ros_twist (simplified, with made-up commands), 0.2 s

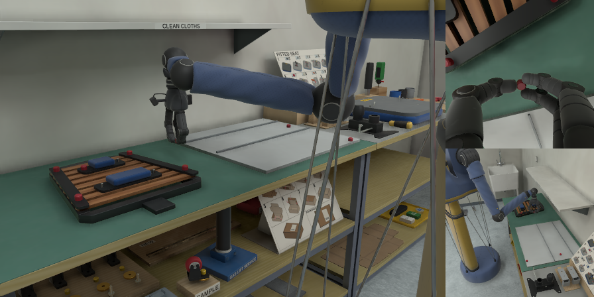R 630 -425 838, -1 -1 -100, 64 -77 0, 6, tips 0 -16 158, 15 12 160, -15 13 160. Base. Camera 82 763 1199, 30 -91 -28, -95 -32 0

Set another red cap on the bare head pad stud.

twist: {linear: {x: 0.174, y: 0.153, z: 0.001}, angular: {x: 0.00, y: 0.00, z: 0.00}}
gripper: {position: 0.002}
thumb: {thumb_x: 0.000, thumb_y: 0.000, thumb_z: 0.000}
index: {index_x: 0.000, index_y: 0.000, index_z: 0.000}
middle: {middle_x: 0.000, middle_y: 0.000, middle_z: 0.000}
cmd_vel: {linear: {x: 0.000, y: 0.000}, angular: {z: 0.00}}
